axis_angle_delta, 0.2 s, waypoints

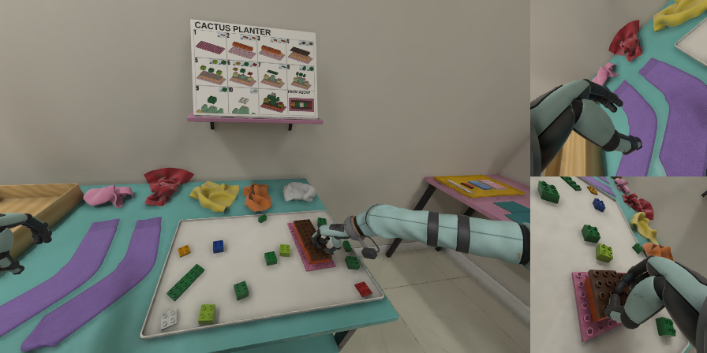R 501 -306 44, -3 11 -99, 77 63 5, 0, tips 15 30 91, 16 46 92, 5 37 55. L 522 336 186, 0 0 -100, -100 -8 0, 53, tips 13 -6 104, 18 -72 106, 3 -72 105. Base. Head -15 18. Camera 207 -24 505, 83 -24 -51, -25 -97 6

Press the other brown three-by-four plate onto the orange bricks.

right position: 0.2 0.0 -0.2; gripper: 0.0; thumb: 0.1 0.4 -0.2; index: 0.1 -0.4 -0.2; middle: 0.0 -0.1 0.0
left position: 0.0 0.0 0.0; rotation: 0.70 -0.68 0.23 0.2; gripper: 5.2; thumb: 0.0 -0.1 0.0; index: 0.0 -0.1 0.0; middle: 0.0 0.0 0.0
base: 0.0 0.0 0.0
head: 0.0 0.1
